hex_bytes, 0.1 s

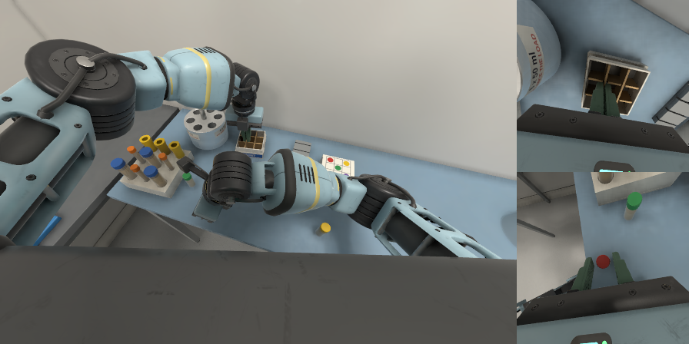R -145 435 182, -48 87 13, 25 0 97, 35. L -42 452 441, 1 100 -1, 99 -1 -14, 2. Base. Head 1 57. Camera 497, 0 84 55, 100 0 0

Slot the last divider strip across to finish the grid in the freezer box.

800800800800800800CFB800800800800800800D1F800800800800800
